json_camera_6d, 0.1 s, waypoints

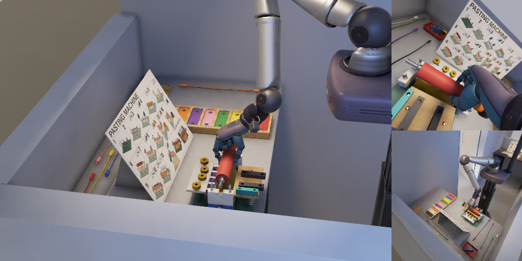R 100 87 1754, 1 87 50, -98 -10 19, 19, tips 15 25 124, 15 72 125, 6 45 62, -10 43 56, -22 42 51. Base. Camera 1156, -3 -84 -54
{"arm": {"position": [0.100, 0.087, 1.754], "rotation": [-0.215, 0.488, -0.846, -0.977, -0.097, 0.192], "gripper": 0.019, "thumb": [0.015, 0.025, 0.124], "index": [0.015, 0.072, 0.125], "middle": [0.006, 0.045, 0.062], "ring": [-0.010, 0.043, 0.056], "little": [-0.022, 0.042, 0.051]}, "base": [0.000, 0.000, 0.000]}

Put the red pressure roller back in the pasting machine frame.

{"arm": {"position": [0.101, 0.088, 1.755], "rotation": [-0.214, 0.487, -0.847, -0.977, -0.098, 0.190], "gripper": 0.004, "thumb": [0.020, 0.067, 0.105], "index": [0.024, 0.025, 0.101], "middle": [0.006, 0.045, 0.062], "ring": [-0.010, 0.043, 0.056], "little": [-0.022, 0.042, 0.051]}, "base": [0.001, 0.000, 0.000]}
